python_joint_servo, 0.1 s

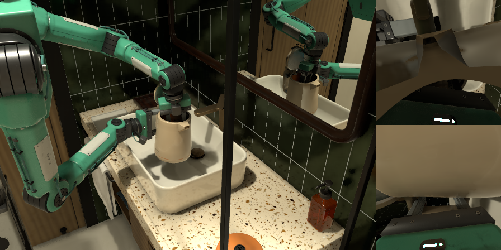R joints -3 -9 -44 86 91 37 -13, 538 112 1023, 99 13 -10, -9 -10 -99, 69. L joints 63 18 -86 94 58 -91 152, 547 19 1047, 8 8 -99, 97 -23 6, 43. Torso joints 898. Base. Camera 138 -1040 1746, 33 78 -52, 91 -41 -3
right.servo_j([-0.054, -0.159, -0.762, 1.502, 1.586, 0.641, -0.221])
right.gripper.move(0.069)
left.servo_j([1.098, 0.311, -1.501, 1.632, 1.017, -1.580, 2.661])
left.gripper.move(0.043)
torso.move(0.898)
base.move(0.000, 0.000, 0.000)

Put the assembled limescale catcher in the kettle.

right.servo_j([-0.054, -0.159, -0.764, 1.504, 1.581, 0.643, -0.241])
right.gripper.move(0.078)
left.servo_j([1.142, 0.311, -1.454, 1.691, 1.064, -1.661, 2.689])
